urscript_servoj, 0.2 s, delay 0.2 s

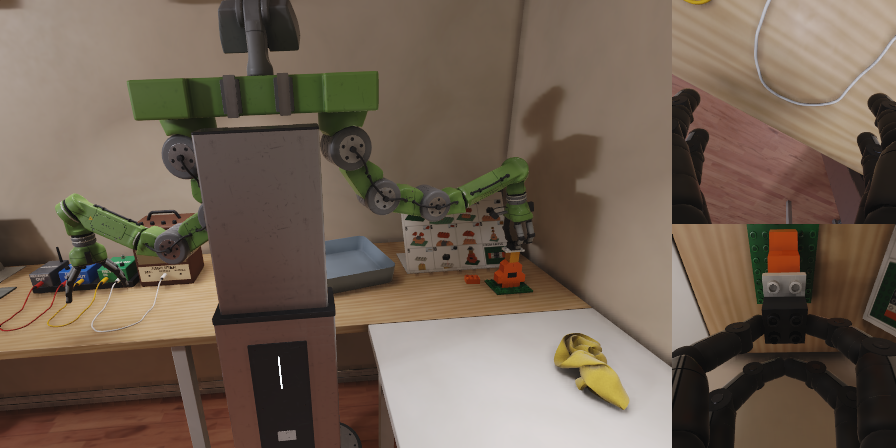R joints 77 33 29 47 137 121 60, 208 -793 171, 1 -20 -98, 100 1 1, 24, tips 19 -19 146, 18 21 146, -18 5 140, -18 -5 140. L joints 79 -21 66 70 65 -154 108, 155 566 136, 0 0 -100, 51 -86 0, 126, tips 18 74 147, 18 -74 147, -18 -74 147, -18 74 147. Torso joints 752. Base. Camera -912 -102 673, 94 -6 -33, -8 -100 -4
servoj([1.3470, 0.5833, 0.5079, 0.8122, 2.3858, 2.1099, 1.0515]) # right
rq_move(206) # right
set_thumb([0.019, -0.019, 0.146]) # right
set_index([0.018, 0.021, 0.146]) # right
set_middle([-0.018, 0.005, 0.140]) # right
set_ring([-0.018, -0.005, 0.140]) # right
servoj([1.3711, -0.3601, 1.1558, 1.2158, 1.1428, -2.6962, 1.8792]) # left
rq_move(0) # left
set_thumb([0.018, 0.074, 0.147]) # left
set_index([0.018, -0.074, 0.147]) # left
set_middle([-0.018, -0.074, 0.147]) # left
set_ring([-0.018, 0.074, 0.147]) # left
set_torso([0.752])
set_base([0.000, 0.000, 0.0000])

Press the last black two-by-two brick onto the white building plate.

servoj([1.3475, 0.5831, 0.5045, 0.8123, 2.3890, 2.1050, 1.0539]) # right
rq_move(214) # right
set_thumb([0.020, -0.020, 0.146]) # right
set_index([0.018, 0.022, 0.146]) # right
set_ring([-0.018, -0.005, 0.141]) # right
set_base([0.000, 0.000, 0.0001])
